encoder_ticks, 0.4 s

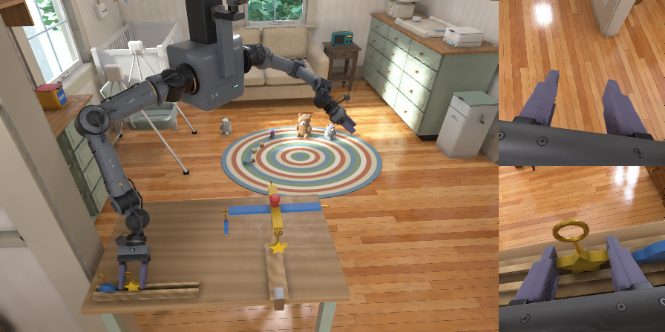R joints 57 92 -113 90 10 -36 -59, 371 -754 41, 55 -61 -57, -74 -67 0, 56. L joints 11 66 -22 119 -40 -62 -69, 529 425 157, 71 32 -63, 41 -91 0, 52. Torso joints 388. Base. Camera 1071 -949 937, -54 60 -58, 76 65 -3
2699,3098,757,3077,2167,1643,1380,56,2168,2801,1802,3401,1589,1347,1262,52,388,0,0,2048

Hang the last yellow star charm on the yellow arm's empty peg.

2727,3176,819,3151,2093,1645,1350,46,2168,2801,1802,3401,1589,1347,1262,52,388,0,0,2048
